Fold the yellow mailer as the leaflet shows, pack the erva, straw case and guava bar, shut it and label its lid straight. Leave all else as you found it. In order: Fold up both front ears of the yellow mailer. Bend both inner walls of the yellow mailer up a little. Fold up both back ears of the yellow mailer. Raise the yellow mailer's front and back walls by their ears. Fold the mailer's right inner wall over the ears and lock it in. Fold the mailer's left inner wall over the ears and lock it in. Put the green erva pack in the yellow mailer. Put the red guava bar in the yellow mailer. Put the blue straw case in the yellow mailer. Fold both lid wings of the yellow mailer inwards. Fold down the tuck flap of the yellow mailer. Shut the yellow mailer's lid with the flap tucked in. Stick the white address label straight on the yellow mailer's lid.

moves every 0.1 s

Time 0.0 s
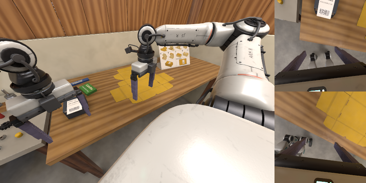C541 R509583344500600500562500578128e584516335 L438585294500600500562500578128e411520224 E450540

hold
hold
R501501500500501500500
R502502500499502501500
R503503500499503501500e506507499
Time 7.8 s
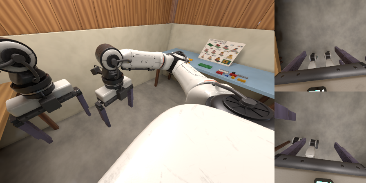C541 R481592314500600500562500578128e544545350 L438585294500600500562500578128e411520224 E450540

B504500510
L500500500 B508500519
B512500527
L499500500 B516501535
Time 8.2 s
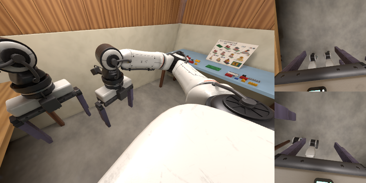C541 R481592314500600500562500578128e547545349 L438585294500600500562500579128e411520225 E450540

R499500500 B519501542
B522501549
B524501556
B527501562
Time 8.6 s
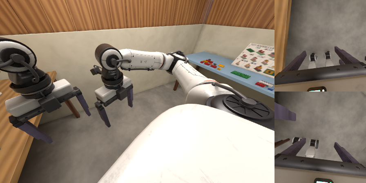C541 R481592314500600500562500578128e544545350 L438585294500600500562500579128e410520224 E450540

L499500499 B529502567
R499500500 B531502571
B533502575
B534502578
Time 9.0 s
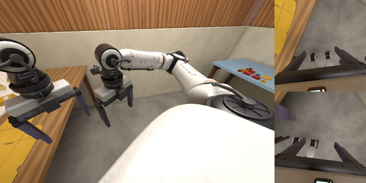C541 R481592314500600500562500578128e549545347 L438585294500600500562500579128e412520226 E450540

B535503580
B535503581
B535503581
B535503580
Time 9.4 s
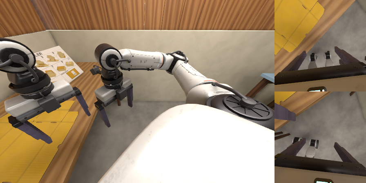C541 R481592314500600500562500578128e549545347 L438585294500600500562500578128e412520226 E450540

B534502579
B533502577
B532502573
B530502569
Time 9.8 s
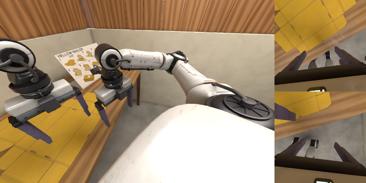C541 R481592314501600500562500578128e544545350 L438585294500600500562500578128e410520224 E450540

B528502564
B526502558
B523501552
B520501546
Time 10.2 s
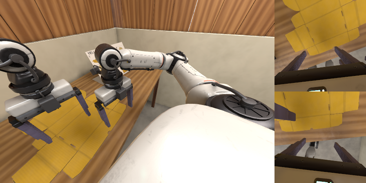C541 R481592314501600500562500578128e547545348 L438585294500600500562500578128e412520225 E450540

R501500500 L501500500 B516500538
B513500530
B510500523
R501500500 B506500515
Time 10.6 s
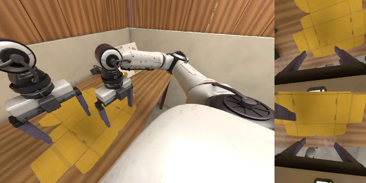C541 R481592314501600500562500578128e545545349 L438585294500600500562500578128e411520224 E450540

L501500500
hold
hold
hold
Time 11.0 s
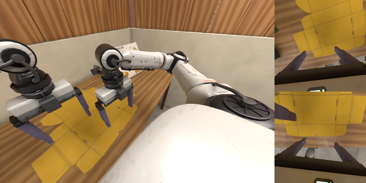C541 R481592314500600500562500578128e544545350 L438585294500600500562500578128e411520224 E450540

hold
R500502500 L500502500
R500508500e500508500 L500508500e500508500
R500516500e500517500 L500516500e500517500
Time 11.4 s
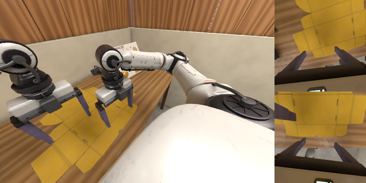C540 R481593314500600500562500578128e544545350 L438585294500600500562500578128e410520224 E450540

R500522500e500522500 L500522500e500522500
R500524500e501522500 L500524500e500523500
R500523500e500522500 L500524500e500522500
R500518500e499520500 L500519500e500520500
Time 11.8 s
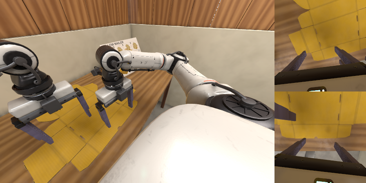C541 R481593314500600500562500578128e544544350 L438586294500600500562500579128e410520224 E450540

R500511500e499514500 L500510500e500513500
hold
R500500500
hold
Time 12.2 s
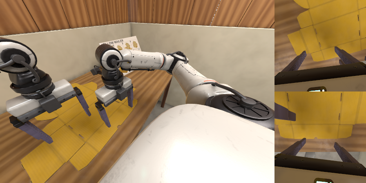C541 R481593314500600500562500578128e544545350 L438585294500600500562500578128e410521224 E450540

hold
hold
E509501
E533503
E565505
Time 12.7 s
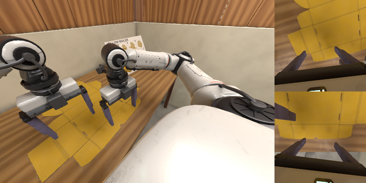C541 R488593315500600500568500573128e553545346 L443585299500600500568500574128e410520231 E454541

E591507
E601508
E589508
E559505
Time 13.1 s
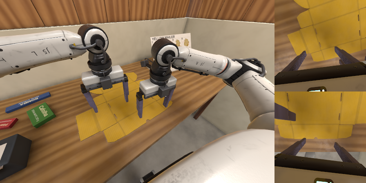C543 R523592314500600500591500541128e595544317 L476584317500600500591500541128e419520268 E477543

hold
hold
hold
hold
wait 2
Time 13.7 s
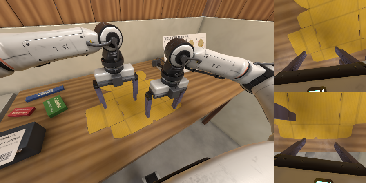C543 R529592313500600500594500535128e601544311 L482584319500600500594500535128e422520273 E481543

R511501510500498501460 L498505490500498499460
R523503522499497501460 L496511479501496498460
R534504532499495502460 L493516469501494498460
R542506539499494502500 L491521462501492497500
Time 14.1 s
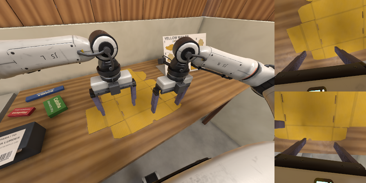C543 R535593319499600499593502538125e609545305 L481588312502600501592498539127e414521270 E481543

R546507543500494502460 L491525462501493497460
R544509542500494503468 L493528469500494498464
R535518532500495502500 L497531481
R523528521500496501500 L500531493499499499500
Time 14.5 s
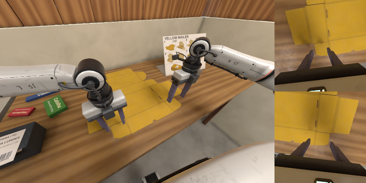C543 R556598339494600496588507547088e618545297 L478601297505600504587494548060e405526266 E481543

R510529511 L500524499
R502524503 L500515500
R499517499 L501510500
R498511499 L501508500
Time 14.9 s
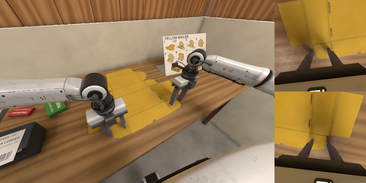C543 R558609341494600496587507548060e619547295 L478609297506600503587493548060e405531267 E481543

R499506500
hold
hold
R497504499 L502504501
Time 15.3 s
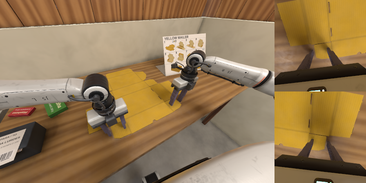C543 R558609342495600497587506548060e619547296 L478609297505600503587494548060e406531268 E481543

R495503498 L504503502
R493503497 L506503503
R492502496 L507502504
R493499497 L507499504e503497501
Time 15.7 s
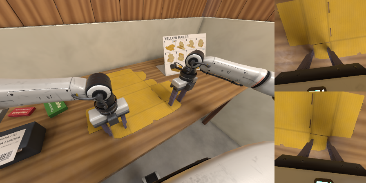C543 R557609341496600498588505548061e619548296 L479609298504600502587496549062e407531269 E481543

R495496497 L504496503
R494494493499502502500 L497494503501502498500
R490494487500505501500 L491493504501505499500
R485496479500508501500e501495499 L482496506501509499500
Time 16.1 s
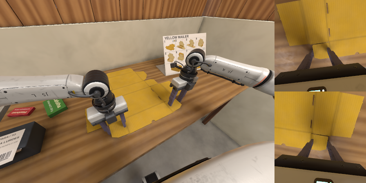C543 R555607338496600498589505545061e619547296 L477607298504600502589495546062e406529267 E481543

R482498473499511502500 L476498508501512498500
R481497472499511502500 L476497507501511498500
R483495476498509503500 L482493506501509497500
R486489485497505506500 L493487505502506494500
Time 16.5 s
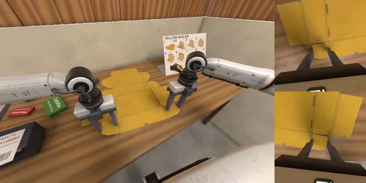C543 R550605328494600499595506531061e620546295 L466606300506600502595493531062e398530261 E481543

R488482493497502510500 L504481505503503491500
R485478495496500513500 L513477505504501488500
R480477494495499515500 L520476505505500486500
R474478492495499517500 L526478507505500483500
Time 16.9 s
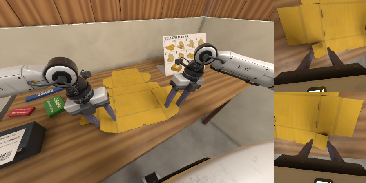C543 R546596326480598494594521528062e623544292 L468596302520598506593479529063e392529256 E481543

R469482490494499519500 L532481508505501480500
R464488489493499521500 L536488510505501479500
R463496489493499520500 L537497510505501481500e495517497
R464508489495500513500 L535508510503500487500
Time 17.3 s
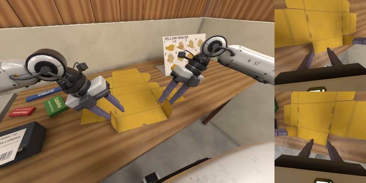C543 R535587324459591489587542527059e624543291 L478587306541590513586457527060e390532255 E481543

R468519490497500506500 L532519509
R476532493 L523532506
R482528496 L517528505
R489525496 L510526502
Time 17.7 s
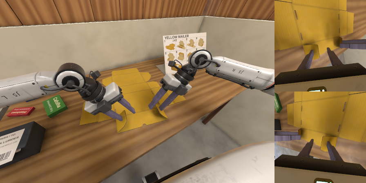C543 R523596319453587485583550525060e621547294 L491596309547587514583451526060e395538260 E481543

R493523497 L507523502
R497513499 L503513502
R500502500 L500503501
R505492501500500499500 L495491499500500501500
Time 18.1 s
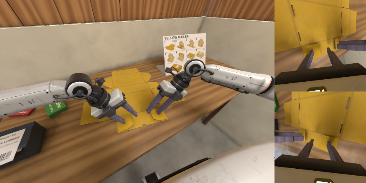C543 R521602318452587486583550525060e620549294 L493602309548587515583450526060e396541261 E481543

R510481503501500497500 L490481498499500503500
R517476505502500494500 L483476495499500506500
R524478507502500491500 L476478493498501509500
R528482508503500487500e497489505 L472482492496500513500
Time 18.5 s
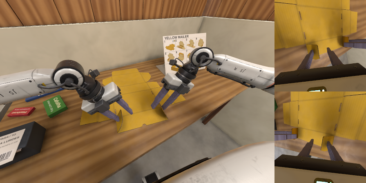C543 R528593320460591488587542526060e621546294 L485593307540591513587458526060e395534259 E481543

R530484510504500484500e495488508 L469484493495500516500
R530483518504500485500e491492511 L465483499495500515500e506473500
R530483527504500487500 L460482507496500513500
R532491538503500491500 L453491515497500510500
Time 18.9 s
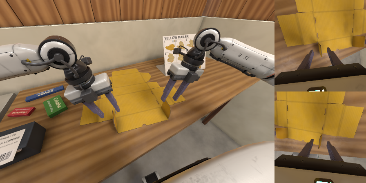C543 R540586327478597493593523528060e618542298 L472587306522597507593477529060e396523258 E481543

R535501547502500493500 L446501521498500507500
R537506550501500494500 L442506524498500505500
R536508549502500494500 L442508523499500505500
R533514546502500495500 L448513521499500505500
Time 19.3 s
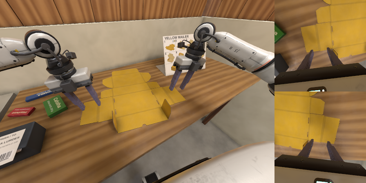C543 R555586347488599496595513528060e614542301 L448587314512599503595487529060e392525254 E481543

R529521540502500496500 L455519518499500505500
R519530527502500497500 L471529513500500504500
R509537514 L486536507
R503536506 L495536502e499511501
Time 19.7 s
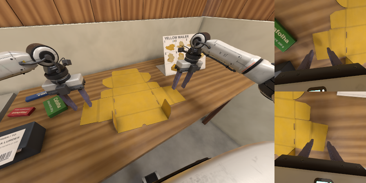C543 R565599362493600497595507529060e612546303 L431599321507600502595493529060e391531254 E481543

R500531502501500499500 L499530501e500508501
R499521500e502502498 L502520500e501509503
R498513499 L502512500
L501506500500500500500
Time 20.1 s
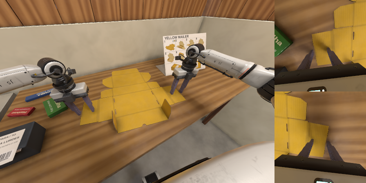C543 R565608362494600498596506529060e613547302 L431608321506600502595493529060e391534255 E481543

hold
hold
R498502499 L503502501
R496502499 L505502502
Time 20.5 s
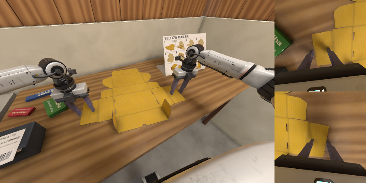C543 R565609362495600499596506529060e613547303 L431609321505600502595494529061e391534255 E481543

R494502499 L506502503
R493502499 L507502503
R494499499 L506499503
R495496499 L505496502
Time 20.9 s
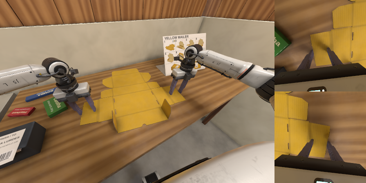C543 R564608362495600498596505529061e612547303 L433609322505600501595495529061e392534256 E481543

R496491499 L504491502
R495487499 L505486501
R492484498499499503500 L508483502501500497500
R489481497499499504500 L511481503
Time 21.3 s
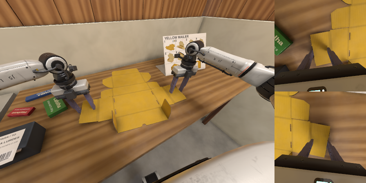C543 R563604362495600498596506529062e612546303 L433604322506600501595494530062e392532256 E481543

R484479496499500504500 L516479504501501496500
R479480495499500505500 L521478505502501495500
R473482493498499506500 L527481507502500494500
R469485492498499506500 L531485508502501494500
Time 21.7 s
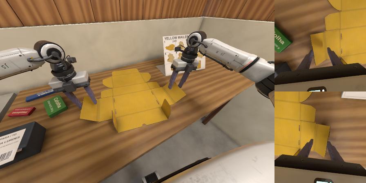C543 R558594361491600498596509528063e610544306 L438594324508600503595491530063e394529258 E481543

R468492492498499506500 L532491509502501493500
R472497493498499506500 L529496508
R482495499 L517495508
R493492507499499503500 L504491509
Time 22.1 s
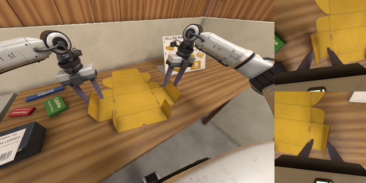C543 R549588358488599497595512528060e606543308 L447588327512599504595488529061e399527262 E481543

R492490518501499501500 L497490519502500500500
R487492527503500499500 L496492530503500502500
R479499539505500498500 L498499544503500504500
R474506546506501498500 L498506553503499505500
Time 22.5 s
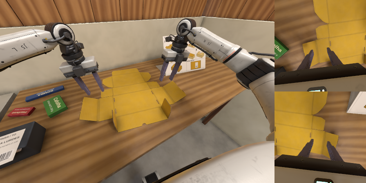C543 R544585367488599499595511529060e596541314 L446585337510599506595488529060e408526268 E481543

R476515542506501498500 L499515548503499505500
R482524532505500498500 L500524537503500504500
R489533518 L500533522
R495538507 L500537510
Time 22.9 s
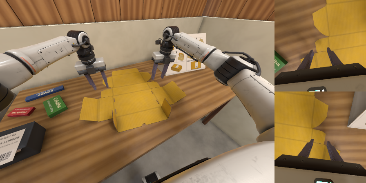C543 R534595383491599505595507529060e583543319 L446595356504600509596493529060e426531277 E481543

R498534502 L500534504502499501500
R499527501 L502527501
R500518500 L501519500
R500511499 L500512500
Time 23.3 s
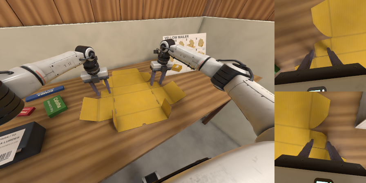C543 R534607383491599506595507529060e583548319 L446608356503599510595494529060e425537277 E481543

R499505499 L500505500
L500502500
hold
hold
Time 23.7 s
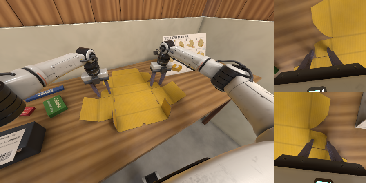C543 R534608383492599507595506529060e583549319 L446609357503599510595494529060e425538277 E481543

R497502500 L503502502
R496502500 L505502503
R494502501 L507502505500501499500
R492502501500500501500 L507501505
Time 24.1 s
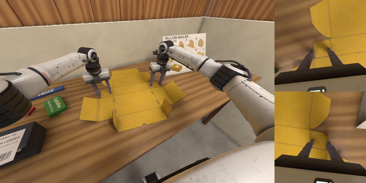C543 R533608384492599506596506529061e582549319 L447609358503599510595495529061e428538278 E481543

R494500501 L506499504
R495496500 L504496502
R495491500500500502500 L504491502501500498500
R495486499499500504500 L505486501501500496500
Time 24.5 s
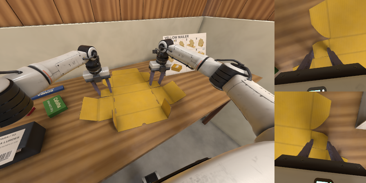C543 R532607384492599507596506528061e582548319 L448607358503599510595494529061e429538278 E481543

R493482498498499507500 L508482502502500493500
R489480497497499510500 L511480502503500491500
R484477496497500513500 L516478504504501488500
R479476494496500515500 L522477505504501485500
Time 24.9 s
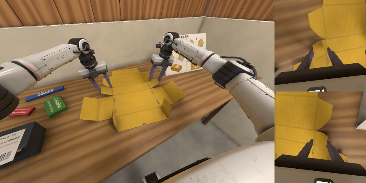C543 R529597383478598503594520528062e583546319 L450597359516598514594480529062e424535277 E481543

R473479492495499517500 L528478507505501482500
R468484491494499518500 L533483508505501480500
R465491490494499519500 L536490509504501481500
R465499490494500517500 L537498510504501483500
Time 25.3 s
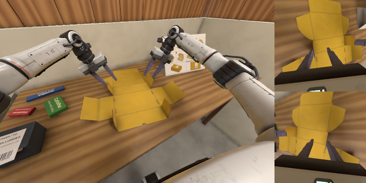C543 R519587381458591497587541527060e583546320 L460588363536591521587459526060e421535276 E481543

R468511491496500510500 L536509510502500489500
R470520492 L531520508500500495500
R478533494498500501500 L523533506
R484528496 L516528505
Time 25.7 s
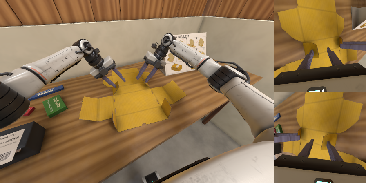C543 R506595376450587494583549525060e581550319 L473595366545587522583451525060e426539277 E481543

R491525496 L510525502
R493522498 L506523502
R496514500 L503514502
R500504500 L499503501
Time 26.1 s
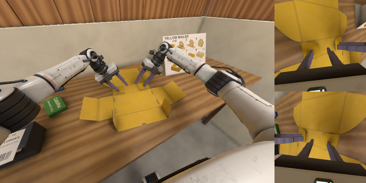C543 R504602375450586494583550525060e580555319 L476602367545586523583450525060e429544278 E481543

R502497501 L495490499500500501500
R505491502500500499500 L489480498499500503500
R507484502501500498500 L482476496498500506500
R508483502501500497500 L477478493498500509500
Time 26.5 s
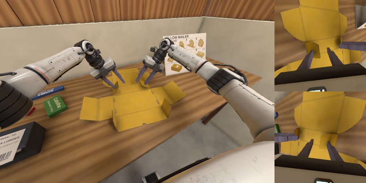C543 R506597376452587495584548525060e581553319 L470594365539590521586456526060e428539278 E481543

R511485503501500496500 L472481492497500513500
R514488504501500495500 L471483490496500516484
R515492505502500494500 L483484485498499514500e492479496
R514494504502500494500 L494485478501499510500e475480491
